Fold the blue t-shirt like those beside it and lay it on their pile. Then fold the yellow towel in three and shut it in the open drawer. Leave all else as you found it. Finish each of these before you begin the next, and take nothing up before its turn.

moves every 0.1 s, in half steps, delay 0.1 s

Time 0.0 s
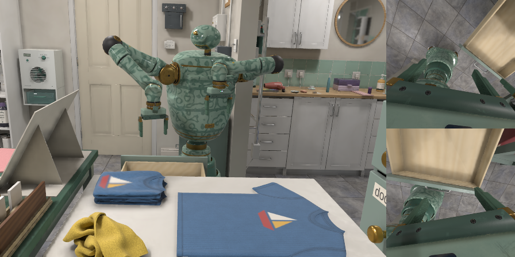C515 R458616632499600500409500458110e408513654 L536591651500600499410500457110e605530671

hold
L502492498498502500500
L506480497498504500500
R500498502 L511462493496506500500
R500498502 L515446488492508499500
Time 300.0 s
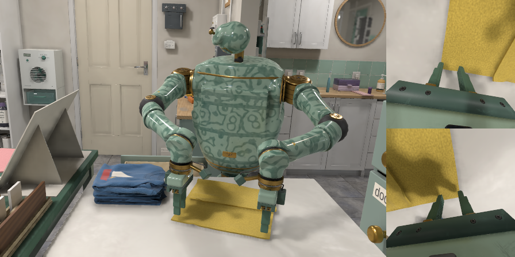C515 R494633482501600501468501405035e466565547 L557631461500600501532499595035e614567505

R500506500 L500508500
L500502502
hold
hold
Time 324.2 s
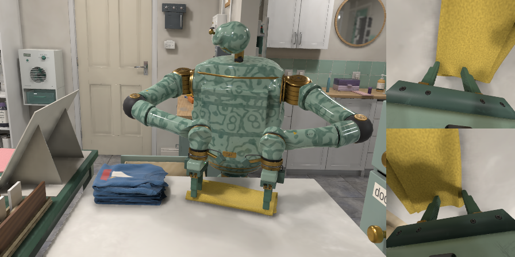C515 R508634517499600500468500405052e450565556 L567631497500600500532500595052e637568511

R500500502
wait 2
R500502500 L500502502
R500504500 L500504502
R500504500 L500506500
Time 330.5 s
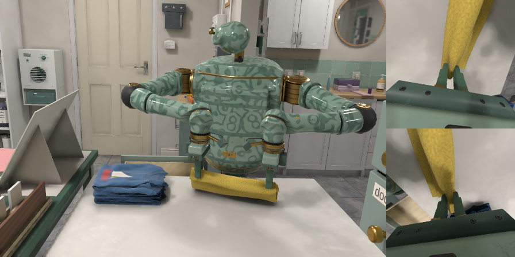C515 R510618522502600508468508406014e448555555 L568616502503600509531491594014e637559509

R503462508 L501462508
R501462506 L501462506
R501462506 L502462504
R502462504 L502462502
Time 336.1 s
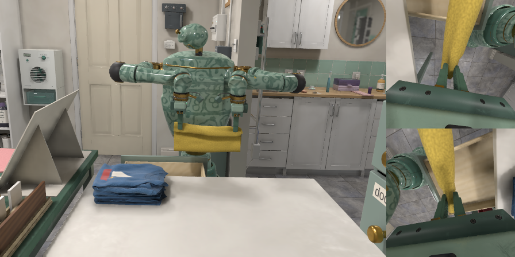C515 R489600608501599510492510401014e422541623 L550598604501599510507490599014e618546623

B484453523
R500500500 B485458521
B486463519
B488467516
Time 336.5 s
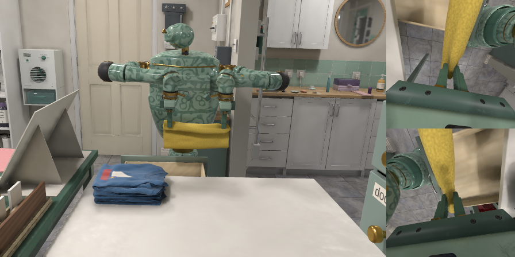C515 R477600615500599510499510401014e409541626 L538598614500599510501490599014e605546639

B490473513
B493479510
B495486507
B497493504
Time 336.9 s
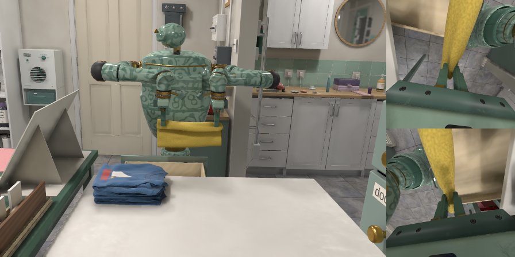C515 R471600618500600510502510401014e401541627 L532597620500599510497490599014e596546648

hold
hold
hold
hold
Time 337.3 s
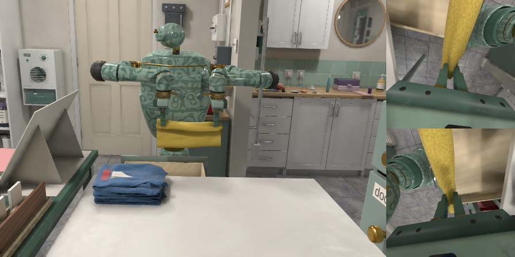C515 R470600619500599510503510401014e400541627 L531598620500599510497490599014e595546649

hold
hold
hold
hold
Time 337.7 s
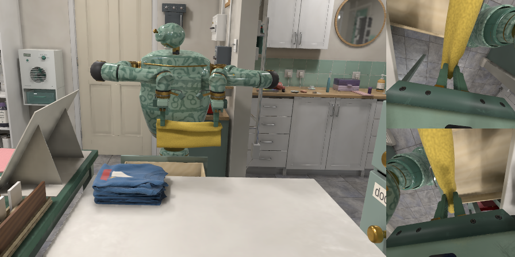C515 R470600619500599510503510401014e400541627 L531598620500599510497490599014e595546649

hold
R494502501 L494502501
R488504501 L488504501
R480508500 L482508500
R476512502 L476512502
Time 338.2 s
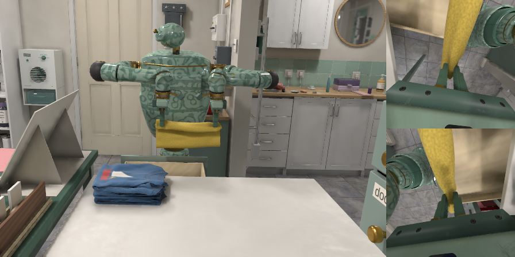C515 R469600619500599510503510401014e399541627 L530598620500599510497490599014e594547648

R470514501 L470514501
R466516500 L464516500
R464516502 L462518500
R464516500 L464518500
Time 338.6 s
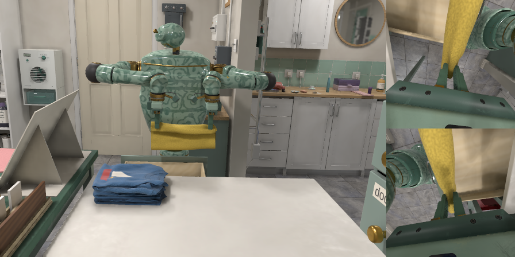C515 R462604619500599510503510401014e392544630 L523602620500599511497489599014e588549643

R464516500 L464518500498500502500
R464518500 L464518500
R466520502 L466518502
R468522501 L468522503
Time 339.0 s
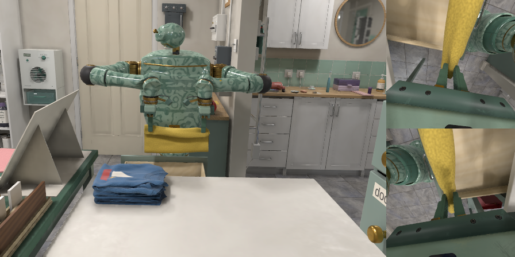C515 R455607619500600510503510401014e386546632 L516605620500600510497490599014e584551640

R468526501 L470526501500500500500
R472528501502500500500 L472528501502500500500
R474528501 L474528503
R476530502 L476530504
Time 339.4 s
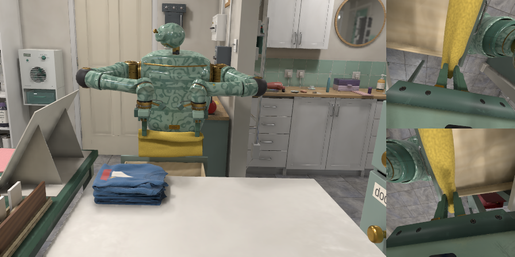C515 R449613619500599510503510401014e381550635 L510611620500599511497489599014e578554637

R478532502502498500500 L478532502
R480534502 L480534502502500500500
R486536501502498500500 L486536503504500500500
R492538503504500500500 L492538503504498500500
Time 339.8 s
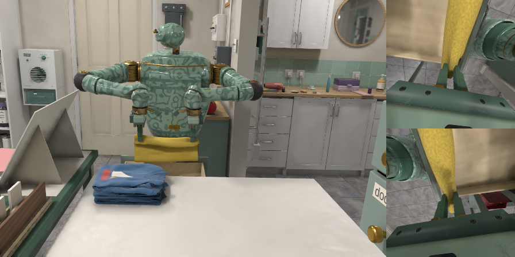C515 R444620619500599512503512401014e377555637 L505618620500599512497488599014e574559636

R496538502504500500500 L496538502504498500500
R500538502504500500500 L498538502
R500538502 L500540502502500500500
R500540502504498498500 L500540502504500500500
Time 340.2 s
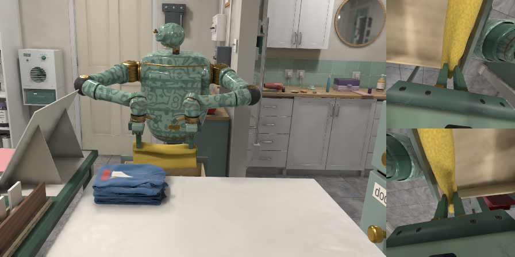C515 R443628619499599515503515401013e378560638 L504626620500599515497485599014e572564636

R500538500504498498500 L500538502504500500500
R500538498504500500500 L500538500504500500500
R502538496506500501500 L500538496506500501500
R501536492508500501500 L501538494508498501500
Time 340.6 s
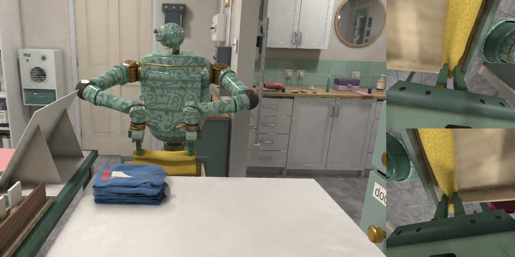C515 R443638619499598518503518402013e380566638 L504636620500598518497482598014e570571637

R501536488508500499500 L501536490508498501500
R501534486508500499500 L499534486506500501500
R502532482 L500532482506500501500
R500530476502500500500 L500530476
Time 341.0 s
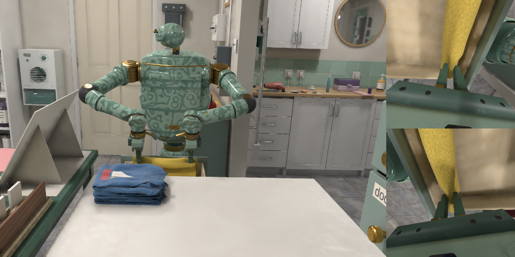C515 R443645617500597524503524403013e383570637 L504643618499597523497477597014e567575637

R501528474 L501528472
R501526472 L501528472
R501524470 L501526470
R501524468 L501526470
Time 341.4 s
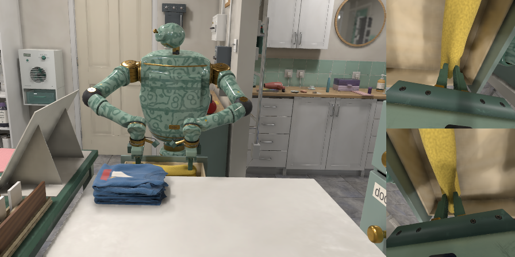C515 R443652611499597525503525403013e389574636 L504650612499597525497475597014e562579637

R501524468496500500500 L501524470496500500500
R502524466492500499500 L499524468492500499500
R502524466490500499500 L500524466488500501500
R502522466488500501500 L502524466488500501500
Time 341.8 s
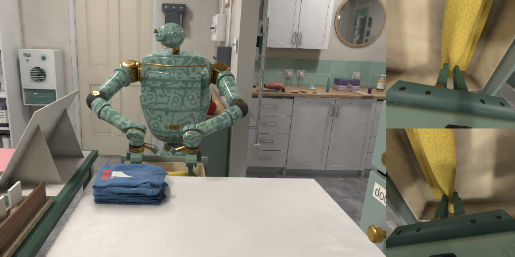C515 R443657605500597522503522403013e392577635 L504655606500597523497477597014e558581637

R502522466486500501500 L502524466486500501500
R501522468484498500500 L502522466482500498500
R501518472482500498500 L501518472480500500500
R502514480482500498500 L498514482482500500500
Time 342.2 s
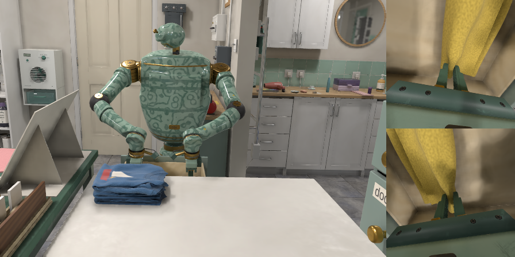C515 R443662597499599514503514401013e395579635 L504660598500599514497486599014e555584638

R501510486484500498500 L499510488486500501500
R501506492488500499500 L501506492490500499500
hold
R500500498 L500500498
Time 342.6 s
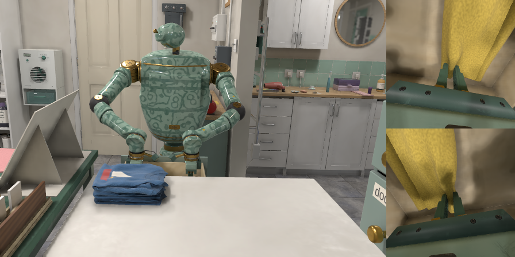C515 R443664594500600504503504400013e394581636 L504662595500600504497496600014e556585639

hold
L500500500
hold
hold
hold
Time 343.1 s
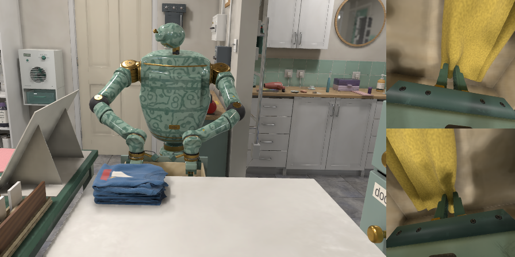C515 R444665594500600503503503400013e394581636 L504663595500600503497497600014e556585639

R500500502 L500500500
L500502500
R500502500 L500502502
hold
R500502500 L500502502
hold
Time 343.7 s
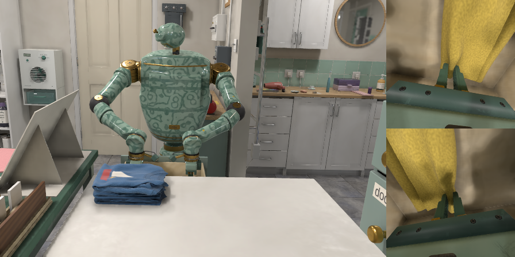C515 R443665594500600503503503400013e395581636 L504663595500600503497497600014e556585639

R500500500500500500510 L500502500500500500510
R500500498500500500505 L500500498500500500505
R500500496498500500503 L500500496500500500508
R501496494 L499498494
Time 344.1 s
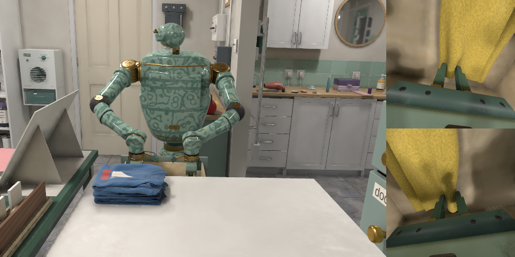C515 R443665594500600504503503400024e395581636 L505664595500600503497497600020e555585639

R501494494500500502508 L499496492498500500507
R501496492 L501496492
R501500492500500500515 L501498492500500502506
R501502492 L501500492
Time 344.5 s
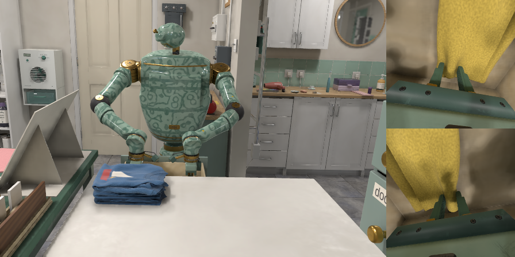C515 R444665592499600503503503400032e396581636 L504663593500600503497497600032e554585638

R499502494500500500506 L501502494500500500507
R499500494 L501502494
R501500494500500500507 L499502494500500500507
R501502492 L499502492
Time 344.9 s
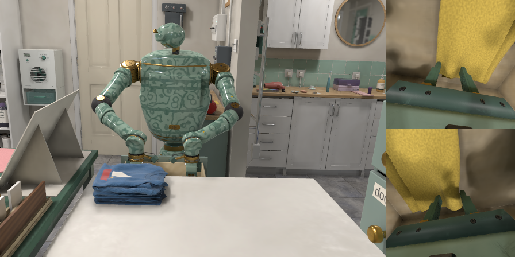C515 R443666590500600503503503400045e397582636 L505664592500600503497497600045e553585638

R501502494 L501502494
hold
R500500500 L500500500
hold
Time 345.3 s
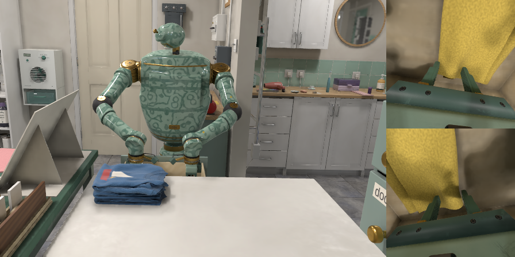C515 R443666589500600503503503400052e399582635 L504664590500600503497497600052e552585638

hold
R500490500498500500500 L502490500498500500500
R500478502 L502480500
R500466502496502500500 L500466500496500500500
R502458502496502500497 L500456502496500500500
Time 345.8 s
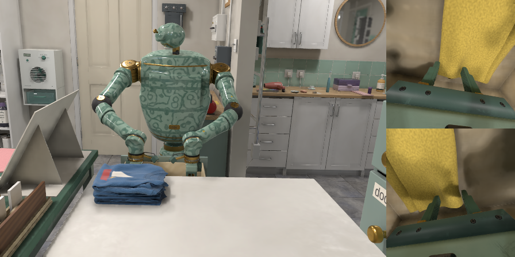C515 R443664589500600502503502400052e397581635 L505662590500600502497498600052e553585638

R501448510496500500500 L503446506496500498500
R502444520496500500496 L507442513
R501444528496500502500 L508440517
R501446530496500502497 L510440519500500500503
